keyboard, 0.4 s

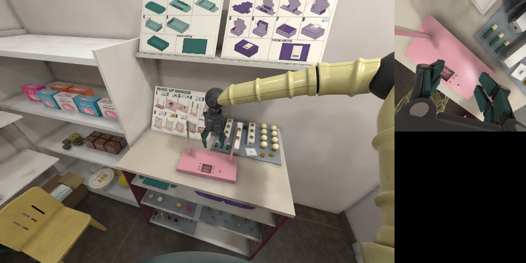R 78 520 560, 2 100 -5, 98 -1 17, 75. Base. Camera 676, 0 63 78, 100 0 0

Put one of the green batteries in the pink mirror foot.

> d64 f41 w56 i1 e16 x53
